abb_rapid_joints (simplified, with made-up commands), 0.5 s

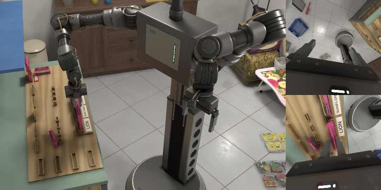R joints 81 49 -108 114 -69 -15 92, 424 -329 186, 0 0 -100, -87 50 0, 20. L joints -14 138 21 114 -67 42 138, 410 433 572, 0 0 -100, 0 -100 0, 110. Torso joints 925. Base. Camera 1228 952 1439, -56 -55 -62, -71 70 2
T_ROB_R: MoveAbsJ [80.6,49.0,-107.8,113.5,-69.4,-15.4,92.4], v10, fine, tool0;
T_ROB_R: g_MoveTo 19.8;
T_ROB_L: MoveAbsJ [-13.7,138.2,21.1,114.4,-67.4,41.6,138.4], v10, fine, tool0;
T_ROB_L: g_MoveTo 110.0;
Set_torso [925.0];
Set_base [0.0,0.0,0.0];

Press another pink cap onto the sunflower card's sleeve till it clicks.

T_ROB_R: MoveAbsJ [81.7,46.1,-106.5,103.2,-69.3,-10.7,82.4], v100, fine, tool0;
T_ROB_L: MoveAbsJ [-13.8,138.2,21.2,114.3,-67.3,41.7,138.4], v10, fine, tool0;
